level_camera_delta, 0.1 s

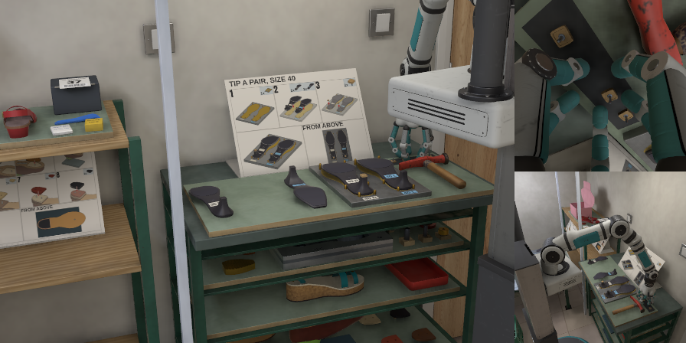R 440 630 1886, 0 100 0, -95 0 -32, 46, tips 0 -31 146, 29 -9 147, 18 25 147, -18 25 147, -30 -10 146. Base. Camera 665, -1 34 94, 100 3 0

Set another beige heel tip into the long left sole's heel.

R501505500500500500500t500500500i500500500m500500500r500501500l500500500
